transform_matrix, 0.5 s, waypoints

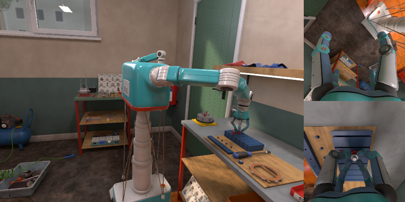R 500 -420 78, 0 0 -100, 60 -80 0, 21, tips 0 -18 122, 17 0 122, 0 17 122, -17 0 122. L 299 363 330, 0 0 -100, 0 -100 0, 126, tips 0 73 123, 73 0 123, 0 -73 123, -73 0 123. Base. Camera -366 -1096 482, 36 90 -24, 93 -36 3
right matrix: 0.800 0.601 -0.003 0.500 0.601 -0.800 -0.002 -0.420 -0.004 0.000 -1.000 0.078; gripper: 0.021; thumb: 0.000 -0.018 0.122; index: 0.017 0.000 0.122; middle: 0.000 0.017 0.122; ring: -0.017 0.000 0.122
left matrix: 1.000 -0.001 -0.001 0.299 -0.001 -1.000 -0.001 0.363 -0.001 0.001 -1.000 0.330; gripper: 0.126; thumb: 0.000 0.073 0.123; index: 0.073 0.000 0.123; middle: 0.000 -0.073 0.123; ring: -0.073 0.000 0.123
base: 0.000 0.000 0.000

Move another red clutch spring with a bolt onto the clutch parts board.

right matrix: 0.800 0.600 -0.004 0.498 0.600 -0.800 -0.002 -0.382 -0.004 0.000 -1.000 0.115; gripper: 0.024; thumb: 0.000 -0.019 0.123; index: 0.019 0.000 0.123; middle: 0.000 0.019 0.123; ring: -0.019 0.000 0.123
left matrix: 1.000 -0.001 0.000 0.299 -0.001 -1.000 -0.001 0.363 0.000 0.001 -1.000 0.330
